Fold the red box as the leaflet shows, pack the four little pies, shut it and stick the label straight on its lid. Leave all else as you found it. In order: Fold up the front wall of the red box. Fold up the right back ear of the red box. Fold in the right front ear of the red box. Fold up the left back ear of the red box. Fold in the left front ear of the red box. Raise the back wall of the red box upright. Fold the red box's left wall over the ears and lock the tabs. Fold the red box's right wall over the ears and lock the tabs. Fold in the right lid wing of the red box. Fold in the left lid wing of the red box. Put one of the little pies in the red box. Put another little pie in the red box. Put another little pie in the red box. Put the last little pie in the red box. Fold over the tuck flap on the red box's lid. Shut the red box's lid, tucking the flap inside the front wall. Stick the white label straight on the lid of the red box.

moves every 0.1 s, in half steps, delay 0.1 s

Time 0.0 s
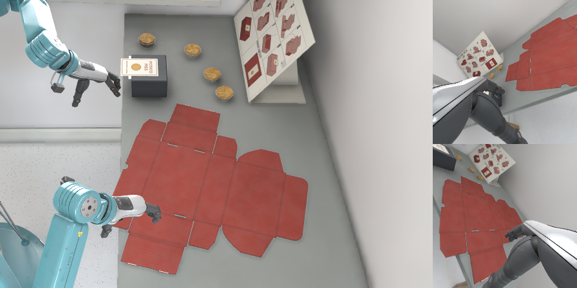C552 R477759392500600500590500544096t515488623i521606624m504606625e433753326 L445758487500600500410500456096t515512623i521394624m504394625e390715542

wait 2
R500502500 L500502500
Re492496500 Le496496499
Re488492499 Le492492498
Re484488498 Le491488496
Re482488498 Le491488496
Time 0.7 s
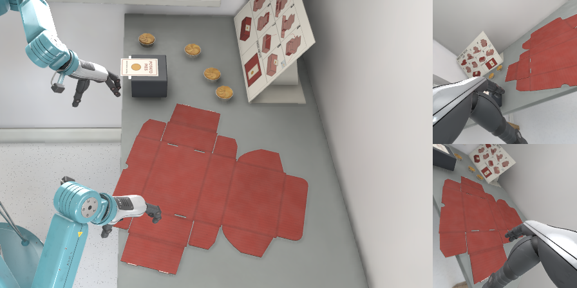C552 R477759392500600500590500544096t515488623i521606624m504606625e431751325 L445758487500600500410500456096t515512623i521394624m504394625e389714541

Re480486497 Le489486495
R500502500e478484499 L500502500e489484495
Re476480498 Le487482495
Re474478498 Le487480493
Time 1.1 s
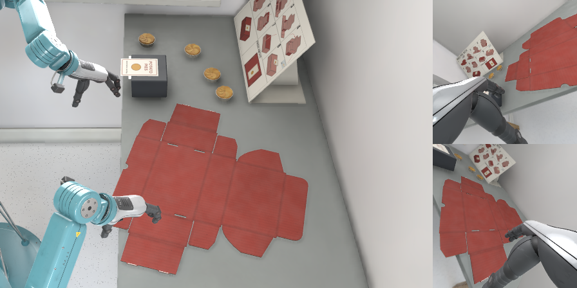C552 R477759392500600500590500544096t515488623i521606624m504606625e427748325 L445758487500600500410500456096t515512623i521394624m504394625e386711540

Re472476497 Le485478492
Re471474499 L500502500e485478492
R500502500e471472499 Le486476490
Re473472500 Le486476490
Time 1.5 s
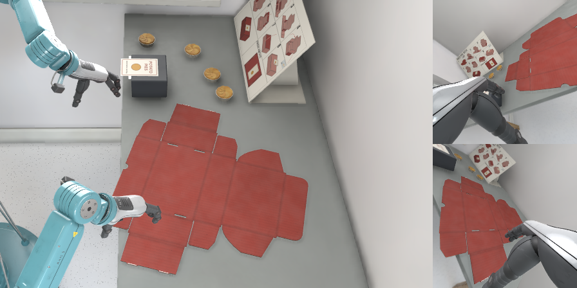C552 R477760392500600500590500544096t515488623i521606624m504606625e421742325 L445758487500600500410500456096t515512623i521394624m504394625e384706539

Re475470500 Le488476491
Re475472500 Le488476491
Re477472502 Le488478489
Re477470502 Le488478489
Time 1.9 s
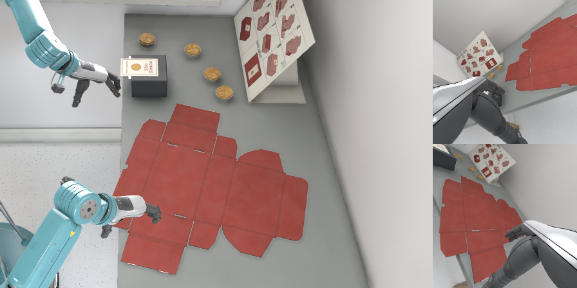C552 R477760392500600500590500544096t515488623i521606624m504606625e416736325 L445758487500600500410500456096t515512623i521394624m504394625e381701536

Re479468503 Le490476489
Re479470503 Le490474489
Re481470503 Le490476489
R500498500e481470503 Le491476487
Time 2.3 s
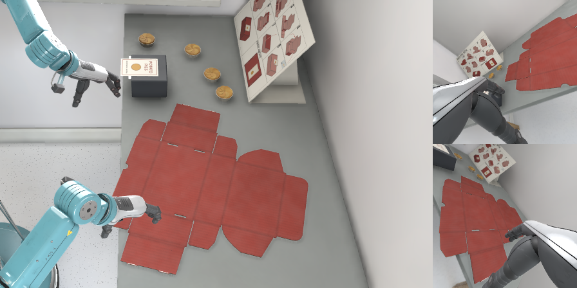C552 R477760392500600500590500544096t515488623i521606624m504606625e413731325 L445758487500600500410500456096t515512623i521394624m504394625e380697535

Re482468506 L500498500e491476487
Re482468506 Le493474488
Re484470506 Le493476488
Re486474505 Le494480490
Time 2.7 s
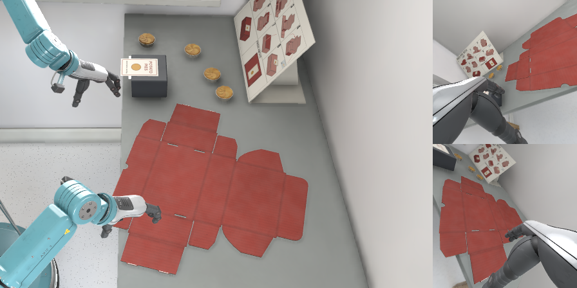C552 R477759392500600500590500544096t515488623i521606624m504606625e408723327 L445758487500600500410500456096t515512623i521394624m504394625e378690531

Re491480504 Le496486493
Re493486502 Le498488493
R500498500 L500498500
Re496490501 L500496500e499492498
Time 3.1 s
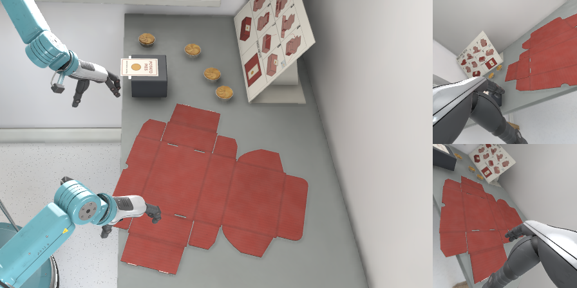C552 R477760392500600500590500544096t515488623i521606624m504606625e407720328 L445758487500600500410500456096t515512623i521394624m504394625e377688530

hold
hold
hold
hold
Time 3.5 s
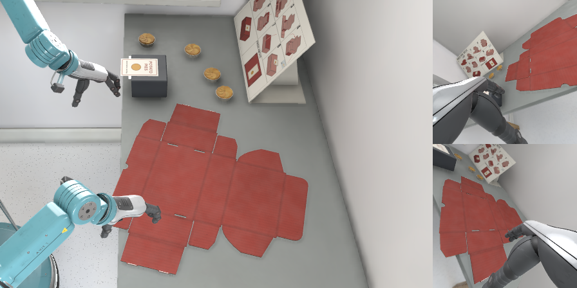C552 R477760392500600500590500544096t515488623i521606624m504606625e406719328 L445758487500600500410500456096t515512623i521394624m504394625e377687530

hold
B503501495
B509502484
B516504470
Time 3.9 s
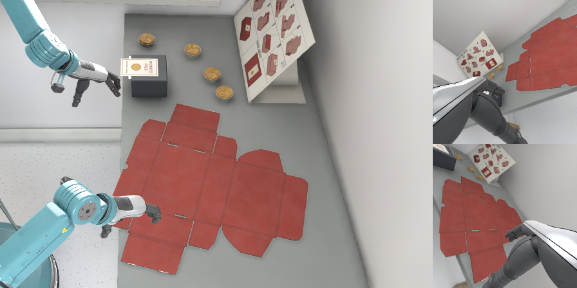C552 R477759391500600500590500543096t515488623i521606624m504606625e406719328 L446758487500600500410500457096t515512623i521394624m504394625e380687530

B524506456
B531508445
B535509436
B538509430
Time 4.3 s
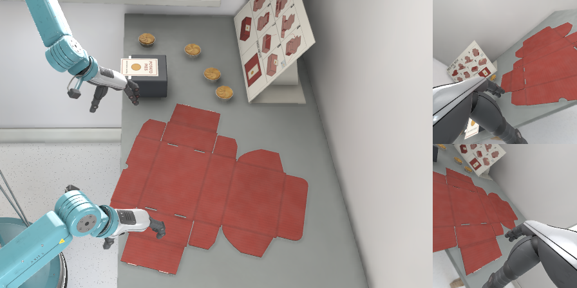C552 R481759380500600500595500530096t515488623i521606624m504606625e400719327 L464758479500600500405500470096t515512623i521394624m504394625e408687531

B540509428
B540508428
B538508432
B534508438
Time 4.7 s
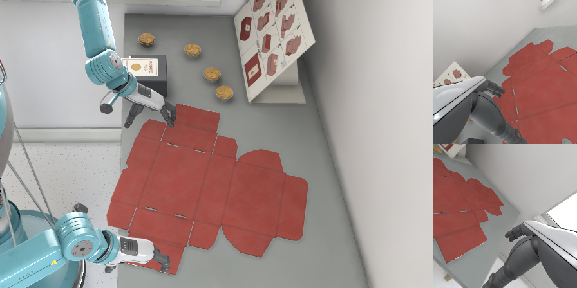C552 R484759362500600500600500509096t515488623i521606624m504606625e394719328 L489758462500600500400500492096t515512623i521394624m504394625e445687526

B528507447
B522505459
B515504473
B507502487
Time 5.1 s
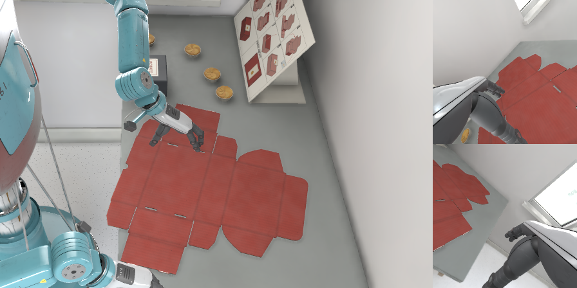C552 R483759350500600500600500494096t515488623i521606624m504606625e390719329 L503758448500600500400500506096t515512623i521394624m504394625e466687519

hold
hold
hold
hold
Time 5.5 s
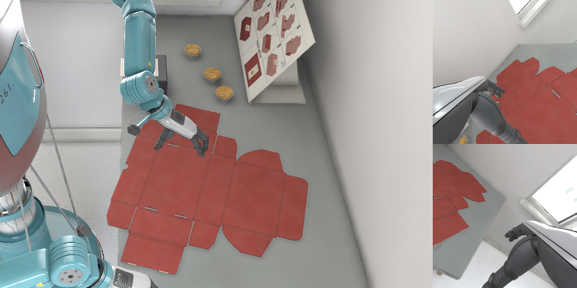C552 R483759349500600500600500493096t515488623i521606624m504606625e389719329 L504758447500600500400500508096t515512623i521394624m504394625e467687518

hold
Lt509495502i500496498m500499500
Lt540471500i502488494m500489498
Lt558440485i504472483m500473493
